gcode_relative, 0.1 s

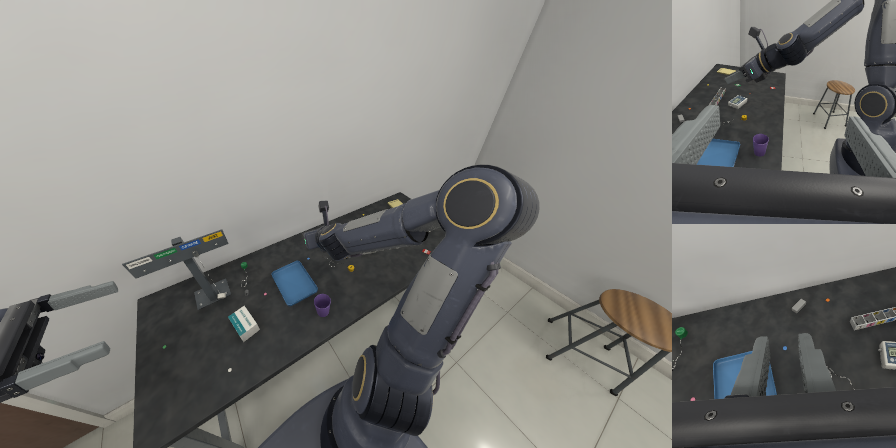R 495 -360 274, 78 -25 -58, -31 -95 0, 25. L 393 105 453, -12 -98 -16, -99 11 5, 110. Base. Camera 37 -61 780, 58 -49 -65, -64 -77 0

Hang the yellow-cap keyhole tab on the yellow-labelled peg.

M100 (base) 0.2 -6.3 -0.2
